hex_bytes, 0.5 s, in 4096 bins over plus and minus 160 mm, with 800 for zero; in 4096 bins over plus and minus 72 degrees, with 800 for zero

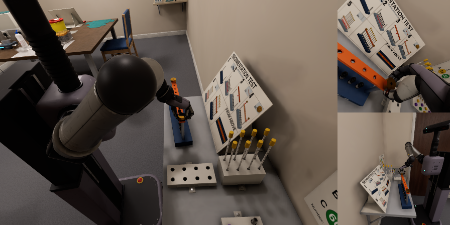R 9 462 477, -1 100 0, 99 1 -11, 23, tips 12 22 104, 20 58 105, 5 57 105, -8 34 52. Base. Camera 1437, -6 67 74, 100 9 0

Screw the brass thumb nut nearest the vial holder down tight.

8107F080B808805D4CE4F7F079382580C83F810803829814800800803800800800
